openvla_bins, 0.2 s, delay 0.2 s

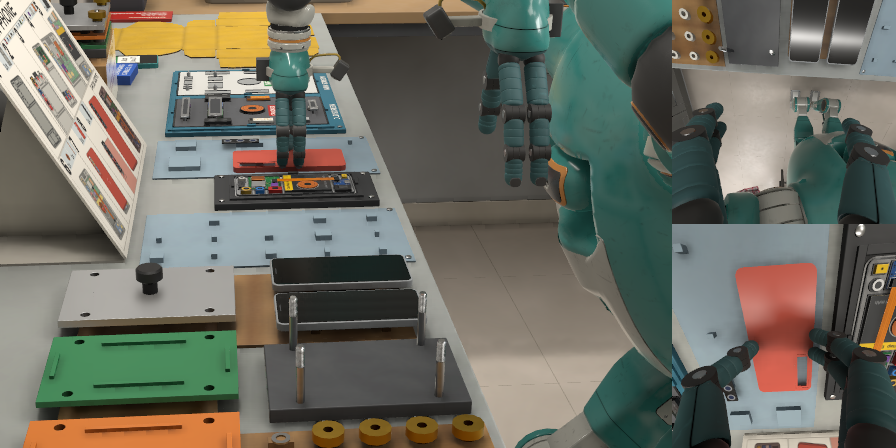R -67 -108 1607, -2 93 38, 9 38 -92, 55, tips 0 -37 146, 12 35 147, -12 35 147. L 159 -76 1050, -1 92 38, -11 -38 92, 126, tips 0 75 145, 12 -74 147, -12 -74 147. Base. Camera 526, 1 -93 -38

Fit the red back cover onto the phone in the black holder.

128 122 125 128 128 128 80 128 128 128 128 128 128 128 128 128 128 128 128 128 128 128 255 128 128 128 128 128 128 128 128 128 128 128 128
